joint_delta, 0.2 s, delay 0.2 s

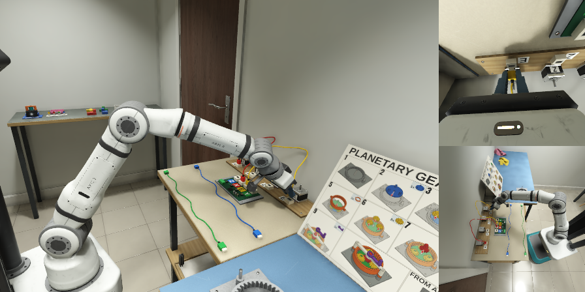R joints 38 27 84 25 34 -38, 646 -398 52, 62 -19 -76, 29 96 0, 17. Torso joints 204. Camera -80 -744 495, 68 64 -35, 70 -72 4

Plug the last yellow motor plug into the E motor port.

R499505513510484488483
